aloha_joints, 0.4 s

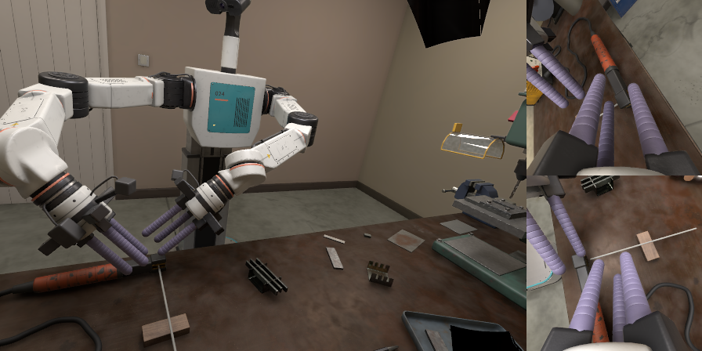R joints 88 58 85 59 110 85 -151, 745 -409 84, 23 64 -74, 81 29 51, 30. L joints 83 -11 85 47 -44 -48 111, 672 -364 70, 4 -79 -62, -85 30 -43, 41. Torso joints 717. Camera 1195 -441 432, -81 48 -35, 46 88 14
[1.457, -0.188, 1.491, 0.814, -0.764, -0.831, 1.937, 0.36, 1.543, 1.006, 1.487, 1.029, 1.912, 1.481, -2.641, 0.26, 0.717]

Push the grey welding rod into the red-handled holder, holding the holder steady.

[1.512, -0.051, 1.480, 1.031, -0.804, -0.800, 2.031, 0.36, 1.541, 1.005, 1.487, 1.025, 1.913, 1.482, -2.644, 0.25, 0.717]
